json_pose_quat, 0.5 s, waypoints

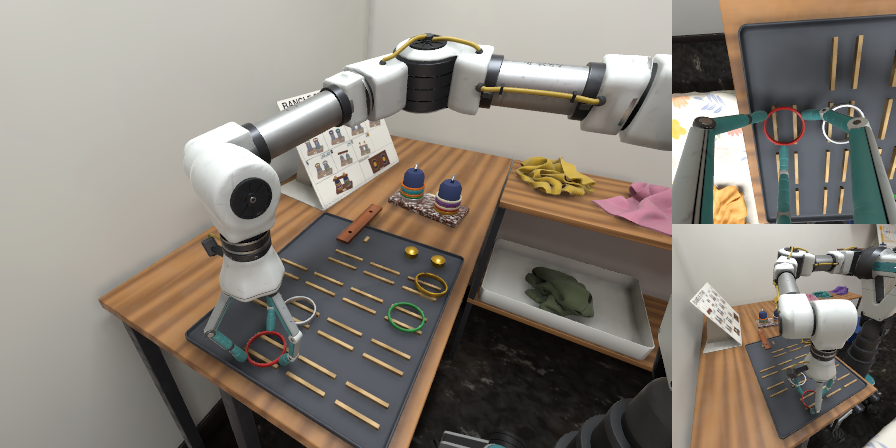R 535 162 19, 0 0 -100, -53 -85 0, 60, tips 0 -35 199, 32 18 199, -32 18 199. Camera 270 389 485, 42 -71 -56, -85 -52 1
{"arm": {"position": [0.535, 0.162, 0.019], "rotation": [0.002, 0.961, -0.278, 0.002], "gripper": 0.060, "thumb": [0.000, -0.035, 0.199], "index": [0.032, 0.018, 0.199], "middle": [-0.032, 0.018, 0.199]}}

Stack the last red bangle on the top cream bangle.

{"arm": {"position": [0.525, 0.114, 0.063], "gripper": 0.045, "thumb": [0.000, -0.027, 0.197], "index": [0.018, 0.011, 0.197], "middle": [-0.019, 0.011, 0.197]}}
